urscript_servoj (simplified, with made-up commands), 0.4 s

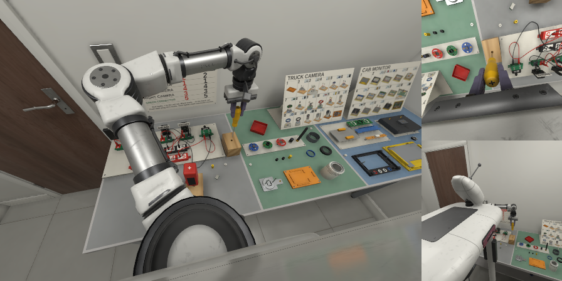R joints -29 109 86 105 -111 -89 -79, 665 -210 253, -3 0 -100, -5 100 0, 27. Torso joints 670. Base. Head -11 52. Camera 243 -15 654, 60 -12 -79, -20 -98 0
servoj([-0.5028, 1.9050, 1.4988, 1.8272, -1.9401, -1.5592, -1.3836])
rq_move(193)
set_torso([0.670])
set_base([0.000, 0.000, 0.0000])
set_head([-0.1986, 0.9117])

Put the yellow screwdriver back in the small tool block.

servoj([-0.5050, 1.8885, 1.5126, 1.8379, -1.9209, -1.5471, -1.3846])
rq_move(254)
set_base([0.000, 0.000, -0.0001])
set_head([-0.1976, 0.9113])
